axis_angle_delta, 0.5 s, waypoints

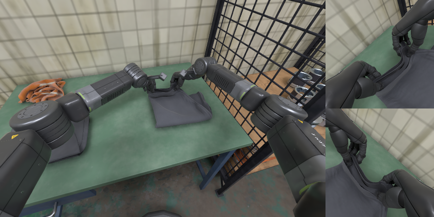R 688 -177 870, 0 16 -99, 90 44 7, 0, tips 16 52 122, 22 66 126, 4 66 125, -13 61 121, -28 62 109. L 672 -50 871, 4 -16 -99, -97 24 -7, 0, tips 16 -52 123, 21 -68 126, 3 -65 125, -12 -56 121, -27 -61 110. Base. Head -9 43. Camera 108 -14 1354, 68 -11 -73, -15 -99 1

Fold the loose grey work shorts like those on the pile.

right position: 0.4 0.0 -0.8; rotation: 0.27 -0.96 -0.06 0.8; gripper: 0.0; thumb: 0.4 2.3 -1.4; index: -0.2 -2.1 -0.7; middle: 0.0 -0.8 -0.3; ring: 0.0 0.0 0.0; little: 0.0 0.1 0.0
left position: 0.4 0.0 -0.7; rotation: -0.04 -1.00 0.02 0.7; gripper: 0.0; thumb: 0.4 -2.8 -1.6; index: 0.0 2.2 -0.7; middle: 0.1 1.0 -0.4; ring: 0.0 -0.1 0.0; little: 0.0 -0.1 0.0
base: 0.0 0.0 0.0
head: 0.2 0.0
